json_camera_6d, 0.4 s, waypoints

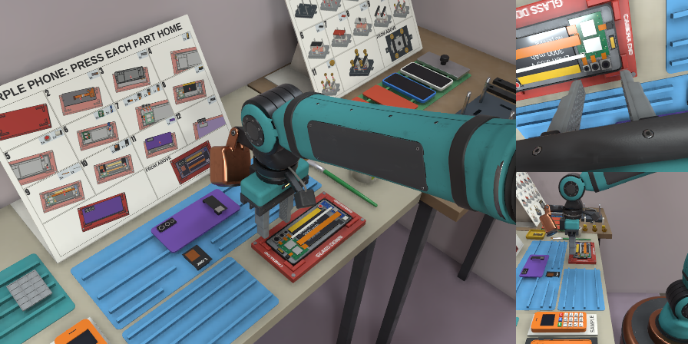R 28 87 888, 0 73 68, -73 46 -50, 42. Camera 702, 0 -73 -68
{"arm": {"position": [0.028, 0.087, 0.888], "rotation": [0.680, 0.498, -0.539, -0.733, 0.464, -0.496], "gripper": 0.042}}

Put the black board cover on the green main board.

{"arm": {"position": [-0.099, 0.124, 0.861], "rotation": [0.680, 0.499, -0.537, -0.733, 0.460, -0.501], "gripper": 0.042}}
